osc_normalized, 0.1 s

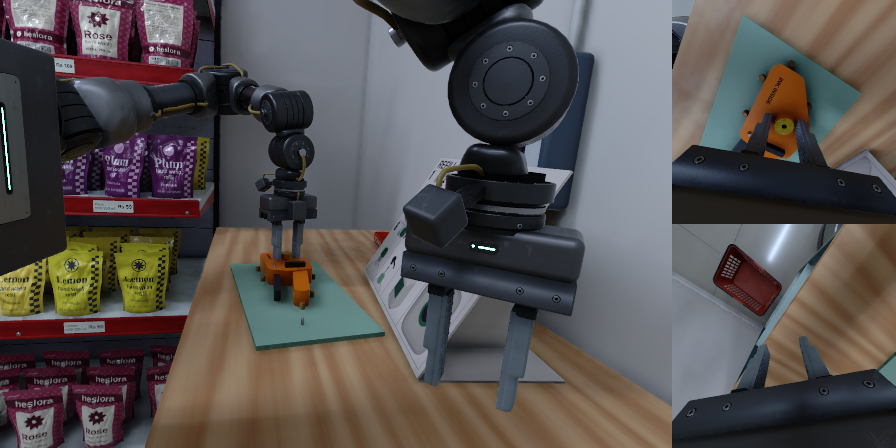R 619 -111 116, 0 0 -100, -86 51 0, 42. L 423 419 57, 0 0 -100, 81 58 0, 34. Base. Camera 503 -383 281, 2 98 -19, 100 -1 7

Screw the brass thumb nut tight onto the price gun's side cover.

[0.000, 0.000, 0.000, 0.000, 0.000, 0.000, 0.24, 0.003, 0.000, 0.000, -0.001, 0.000, 0.323, 0.38, 0.000, 0.000, 0.000]
